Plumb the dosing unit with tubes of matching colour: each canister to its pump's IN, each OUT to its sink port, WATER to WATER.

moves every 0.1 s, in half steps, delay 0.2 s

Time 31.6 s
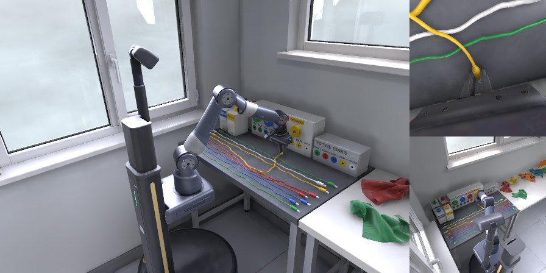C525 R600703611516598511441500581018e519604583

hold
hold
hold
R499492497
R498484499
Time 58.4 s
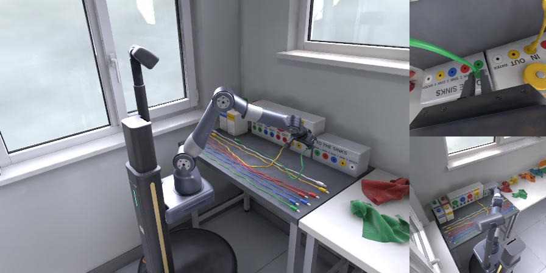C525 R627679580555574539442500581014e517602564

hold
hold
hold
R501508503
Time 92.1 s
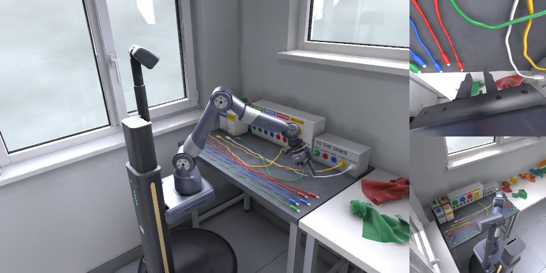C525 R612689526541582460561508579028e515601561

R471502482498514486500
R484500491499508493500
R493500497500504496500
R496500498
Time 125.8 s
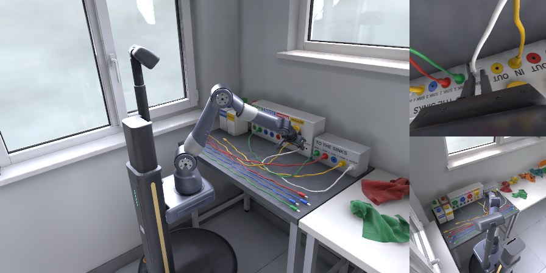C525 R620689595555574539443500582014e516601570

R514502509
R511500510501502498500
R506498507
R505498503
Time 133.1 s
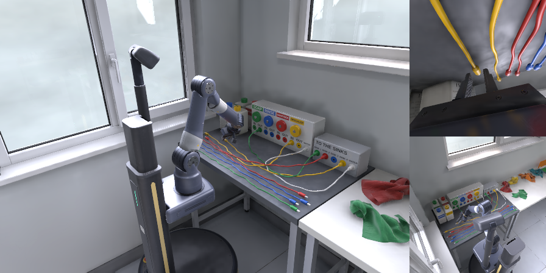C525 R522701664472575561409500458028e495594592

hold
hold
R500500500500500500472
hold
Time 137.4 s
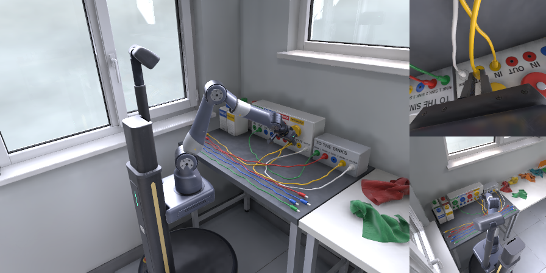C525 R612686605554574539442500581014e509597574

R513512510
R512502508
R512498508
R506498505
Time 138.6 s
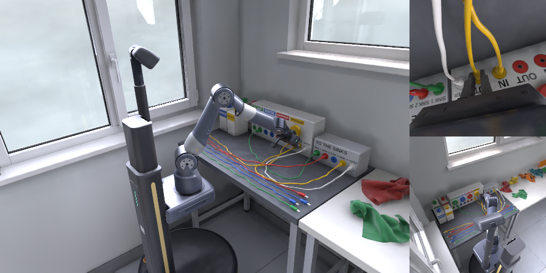C525 R617693609555574539442500581014e516601576

R515498509502500496500
R515498509
R520498514503502495500
R524498515
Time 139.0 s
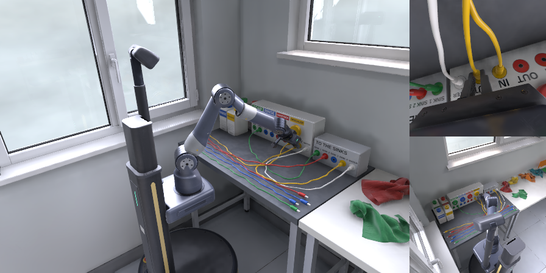C525 R618693610555574540442500581014e517602576

R524496515504500495500
R525496518
R525498518503502493500
hold
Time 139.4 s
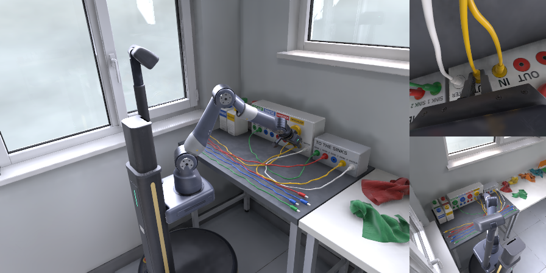C525 R619693611554574540441499581014e518602577

hold
R514498509502502496500
R503498499500502500500
R495498496497502501500
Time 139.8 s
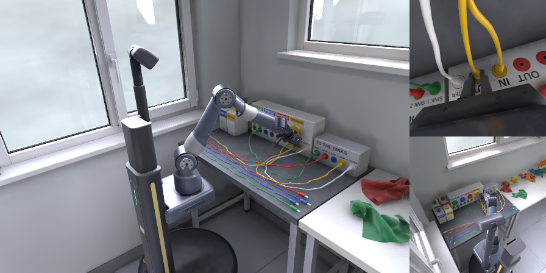C525 R620693611555573540442500581014e518603577

R492498494497500501500
R490498493499500502500
hold
hold
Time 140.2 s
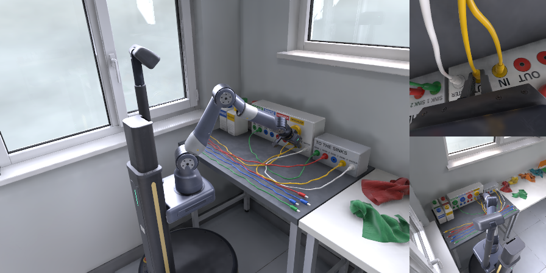C525 R620693611555574539442500581014e518602577

R496498498500500500500 B500500500
hold
hold
hold
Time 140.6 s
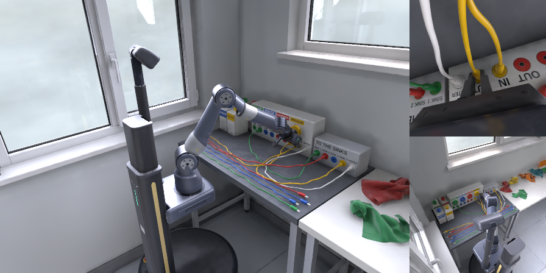C525 R620693611555574539442500582014e518602577

R498498499
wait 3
R498498499500500500514
R497498496
R492498494499500502500
R492500494
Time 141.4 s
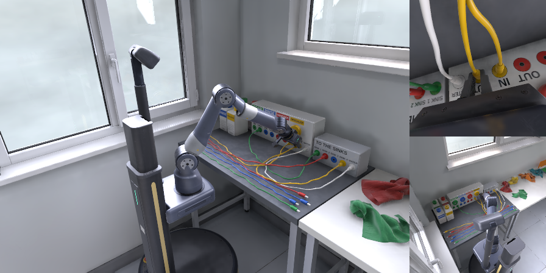C525 R620693611555574539442500582016e518602577

hold
hold
R498498499
R495492496
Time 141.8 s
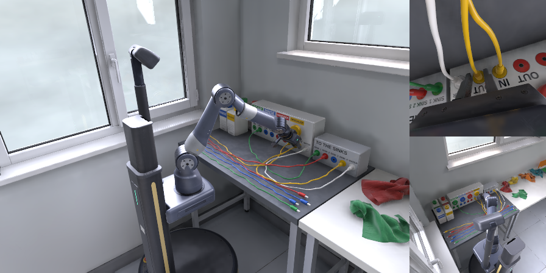C525 R619693610554575538442500582028e517602577

R490484493
R476470489501498498500
R461460489501496498500
R442464502501488498500
R420478525500476500500
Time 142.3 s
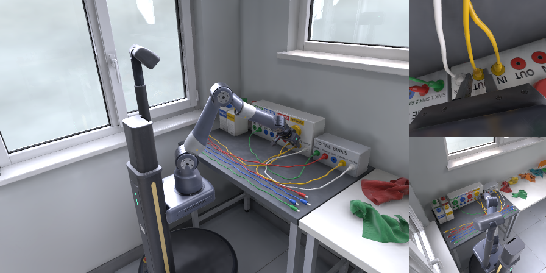C525 R616690609554574539442500581028e514599576

R403492543500468500500
R393500554500464500500
R389504559500460500500
R385506561500458500500
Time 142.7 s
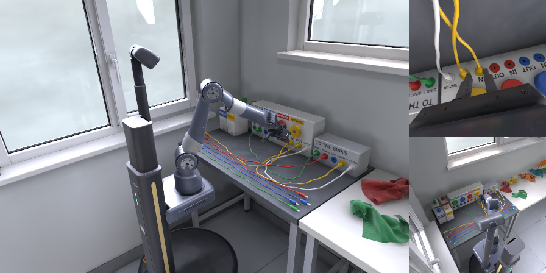C525 R600684613548574547430500571028e502594574

R383508562500458500500
R384508561500458500500
R384506561499458502500
R387506558499458502500
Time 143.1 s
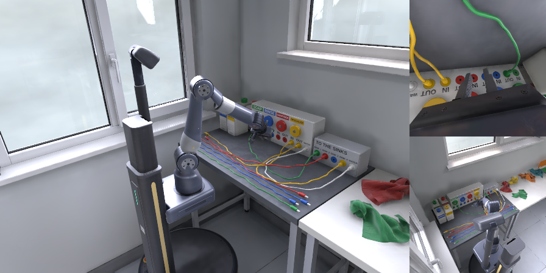C525 R576686626533574559412501548028e492590575

R384506559500458500500
R383506558502458501500
R384506559502458501500
R385506557499458502500
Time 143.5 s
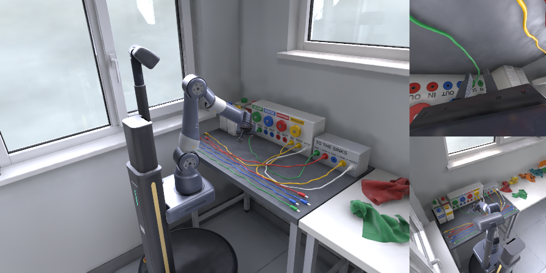C525 R551687639513574565402501518028e484588576

R383506556499458502500
R386506555500458500500
R389506554502460501500
R393506550501462503500
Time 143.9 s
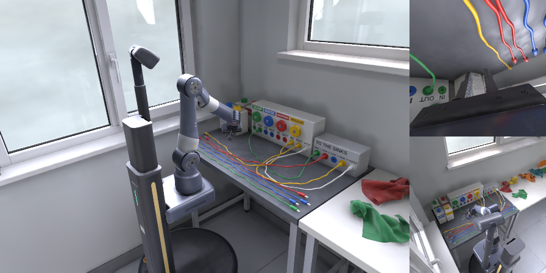C525 R525689652492575566401500487028e479588577

R413506541499468502500
R445502527500480500500
R469500514500488500500
R484500506
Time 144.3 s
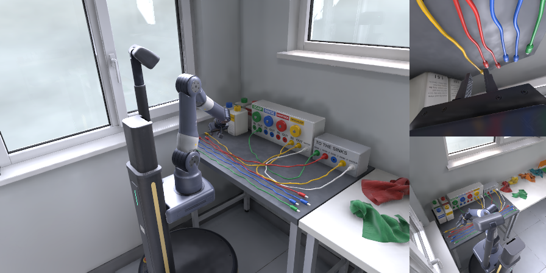C525 R503690663474575561408500461028e478588580

R495500502502496501500
hold
hold
hold
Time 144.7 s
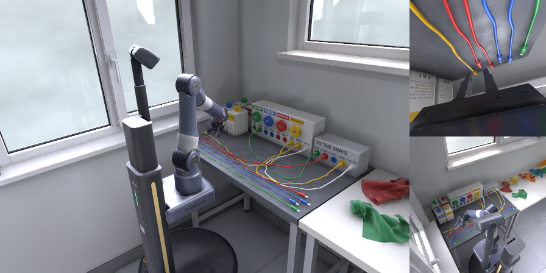C525 R499690665470574560411500455028e478588581

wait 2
R499500502500500500495
R495506506
R489514515
R482526529
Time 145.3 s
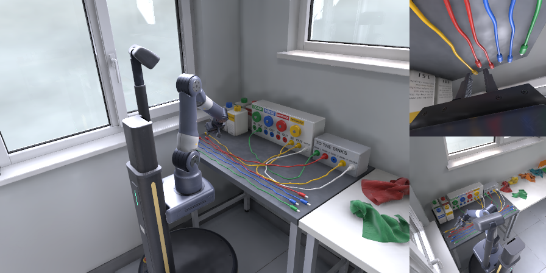C525 R499690665470574560411500455028e478588582

R478534538
R479536535499500502500
R485532524
R492526512500500500500
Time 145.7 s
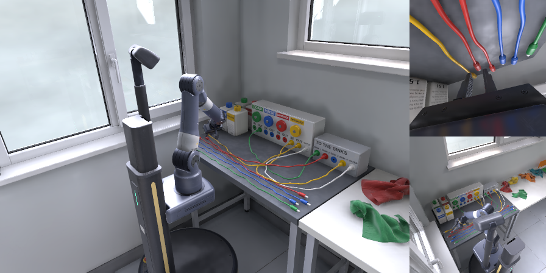C525 R494697672470574560411500455023e481590588

R496522505
R499514502
R500508500
R501504498
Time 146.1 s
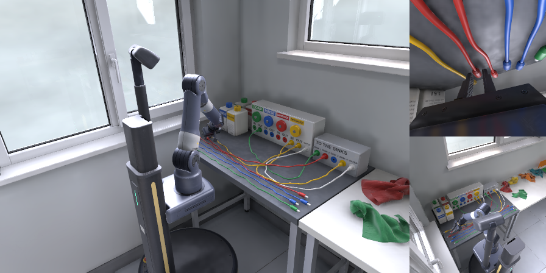C525 R493703675470574559411500455023e483592595

hold
hold
R501500498500500500477
hold
hold
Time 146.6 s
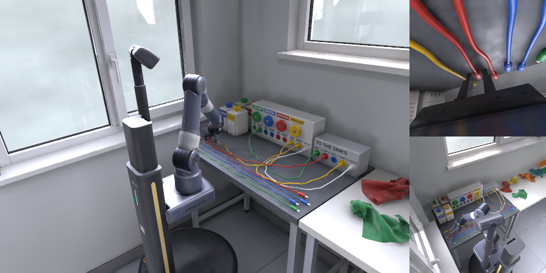C525 R493703675470574560411500455023e484592596

hold
hold
hold
R499496497
R499486497
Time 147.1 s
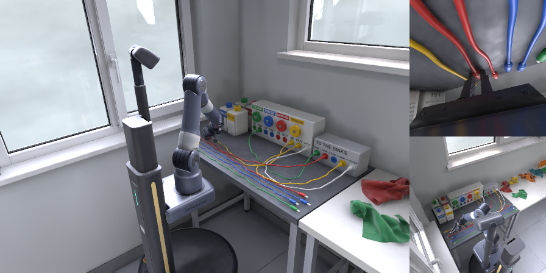C525 R493703675470574560411500455014e484592596

R504470497
R510456493500504500500
R529452485500512500500
R556460475500522500500
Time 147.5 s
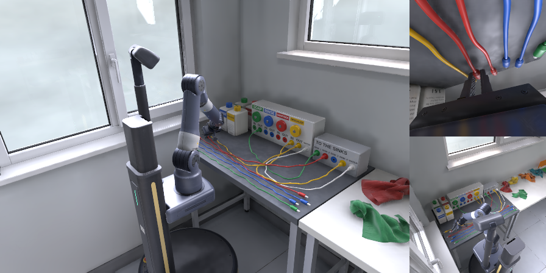C525 R493699675470574560411500455014e483591593

R579472464500530500500
R594482455500536500500
R602484452500540500500
R604486451500542500500
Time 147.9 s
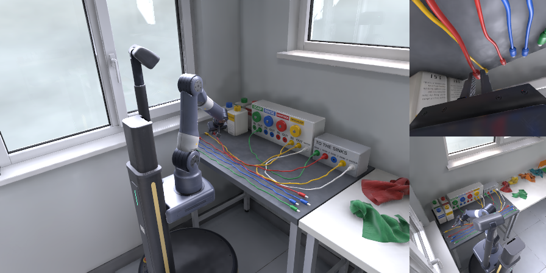C525 R507691669481574564404500472014e480589584

R605486450500542500500
R601486450498542499500
R602486451498542499500
R605484450500542500500
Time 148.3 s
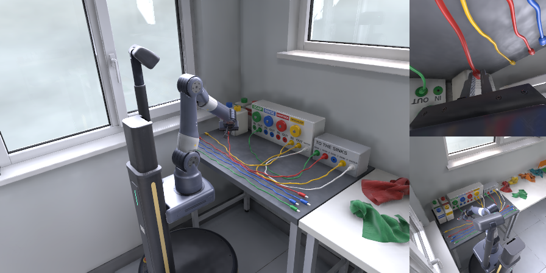C525 R529688658501574567400499502014e480588579

R606486448500542500500
R604486447498542499500
R602486446498542499500
R600486447498540499500
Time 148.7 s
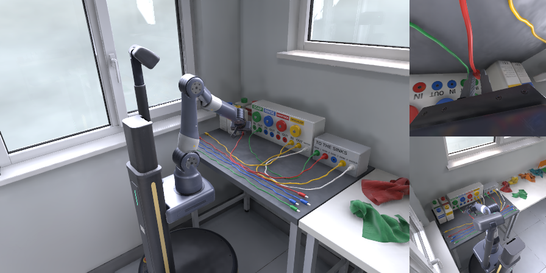C525 R552685647522574563406499533014e481588577

R601486448501540498500
R601486448501542498500
R597486448500540500500
R594484449498538499500
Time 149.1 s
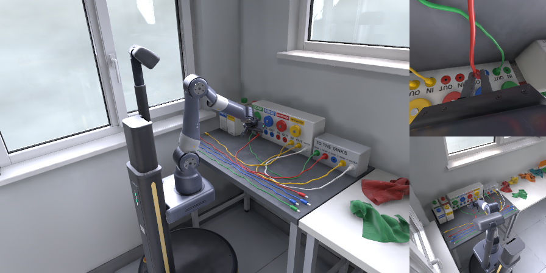C525 R574682635540574554420499560014e486589577

R578488457498532499500
R548492472500522500500
R527496484500512500500
R515496492500506500500
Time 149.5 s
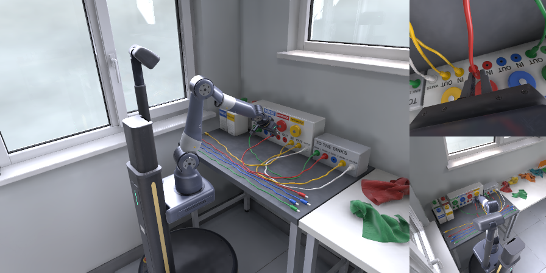C525 R592680625552575541438500579014e493591578

R504498495500504500500
hold
R498500499
R500500500
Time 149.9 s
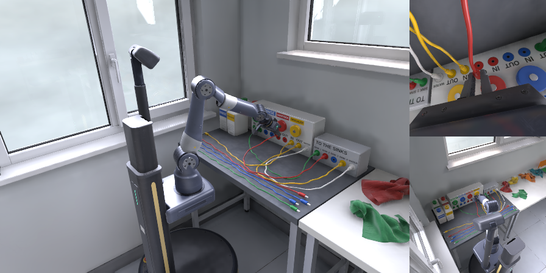C525 R595679624554574539442500582014e494591578

hold
hold
hold
R502508501
R507520503
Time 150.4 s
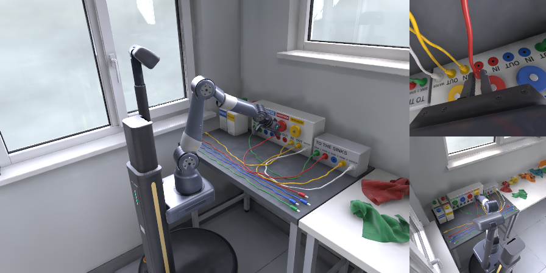C525 R595679624554574539442500582014e494591578

R514534509
R518544513
R522548515501500498500
R520542514
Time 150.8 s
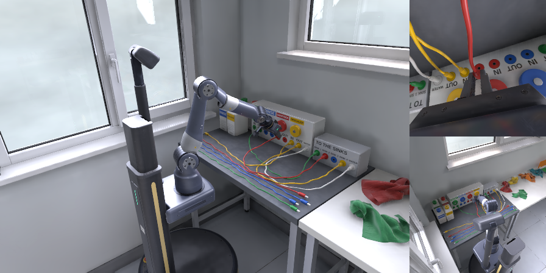C525 R597683625554575539442500582014e498592579

R516526512
R513512510
R514502509
R512500508501500498500
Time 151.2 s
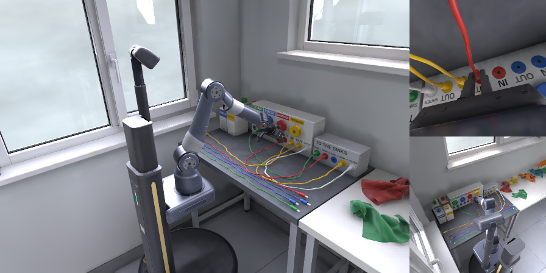C525 R601692628555574539442500582014e506596583

R508498506
R509500504
hold
hold
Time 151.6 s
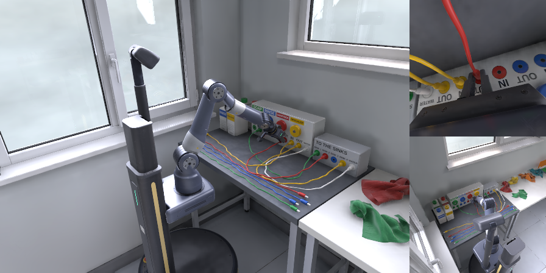C525 R603693630555574539442500581014e508597584

R509500504
R514498509
R517498510502500496500
R516498512
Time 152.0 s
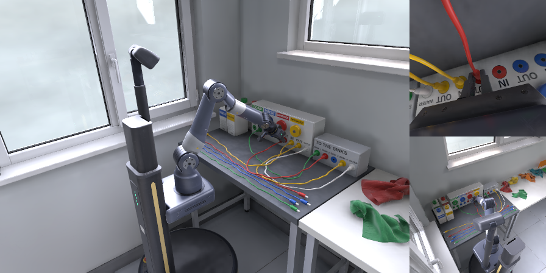C525 R604693630555574539442500581014e508597584

R522498515504502495500
R526498516
R524496515503500495500
R526496519
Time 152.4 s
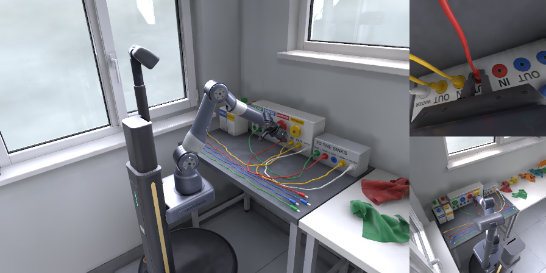C525 R605693631555573539442500582014e510598585

R528496520
hold
hold
R517498510504502495500
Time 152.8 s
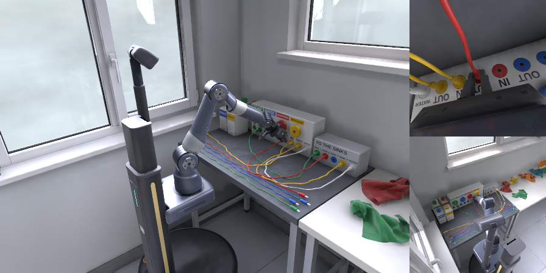C525 R605693631554574539442500581014e510599585

R505498503502502496500
R499498497501500498500
R494498495500500500500
R492498494
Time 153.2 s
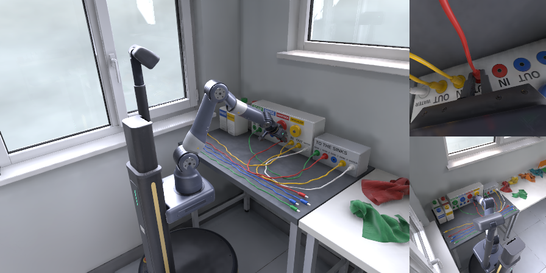C525 R605693631555574539442500582014e509598585

R492498494499500502500
hold
hold
R498498499500500500500 B500500500
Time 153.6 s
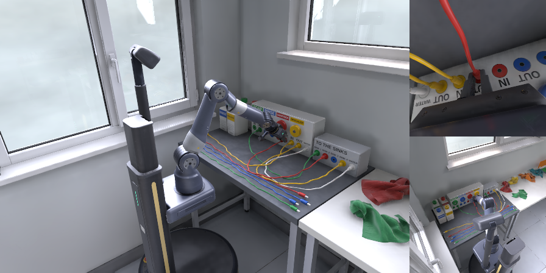C525 R605693631555574539442500582014e509598584

hold
hold
hold
R497498496500500500514
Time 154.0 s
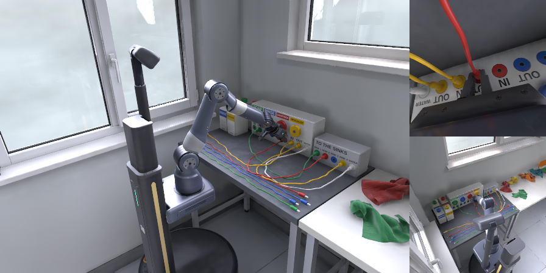C525 R605693631555574539442500582014e509598584

R495498496
R493498492
R494498495499500502500
hold
hold
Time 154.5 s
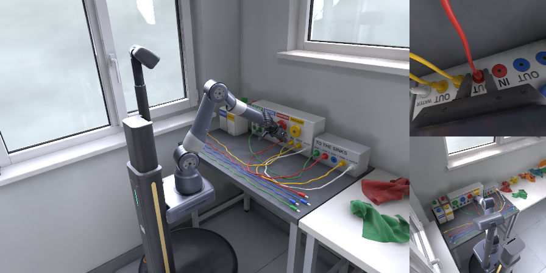C525 R604692631555574539442500582028e509598584

hold
R494492495
R487482490
R480470477500502500500
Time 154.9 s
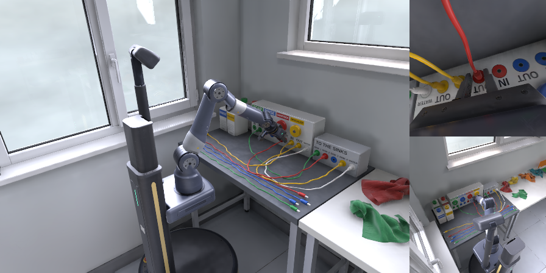C525 R604692630554575538442500582028e508598584

R472460465499506502500
R473466439499516506500
R479482413499528511500
R486498392498540514500
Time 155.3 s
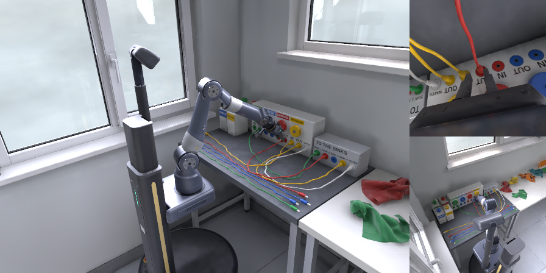C525 R599686625555575536445500584028e502594581

R490506383495546515500
R490510379496548514500
R492510379497550512500
R491510381496550509500
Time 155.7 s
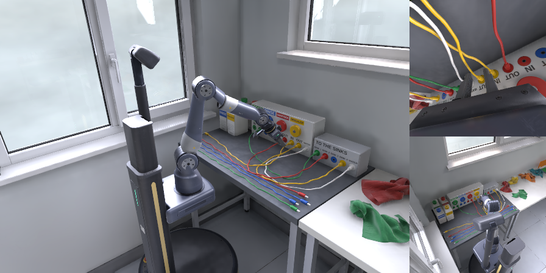C525 R596685601555581519472497596028e495591575

R492508384493550506500
R491508386494550504500
R493508387496548500500
R492508384495548497500
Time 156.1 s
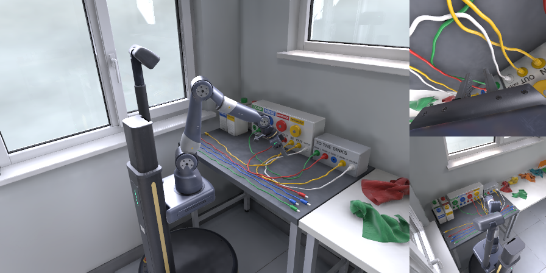C525 R594687576553585496509499600028e493590572

R491506386494550495500
R491506386493550492500
R490504383492548489500
R492504390490546489500
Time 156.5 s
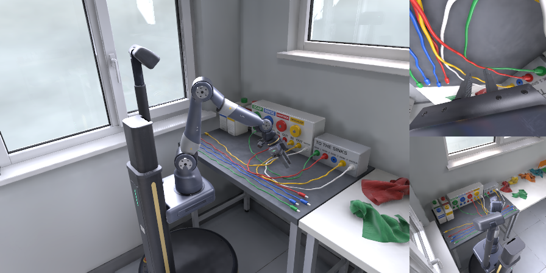C525 R593689551550583474544502590028e494590569

R493504397491542487500
R494504422494532489500
R495502449497520492500
R497500472497510496500
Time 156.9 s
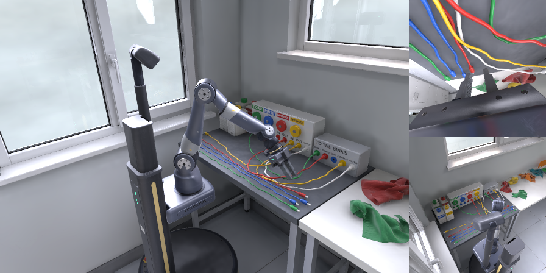C525 R591690528545576454570501571028e498592565

R500498487496506498500
hold
hold
hold
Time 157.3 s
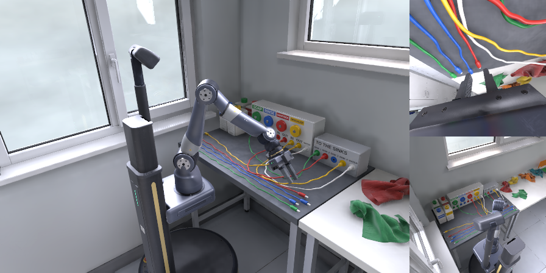C525 R590690523544574449576500566028e499592564

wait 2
R498500499
hold
R503504495
R509508491
R517518482
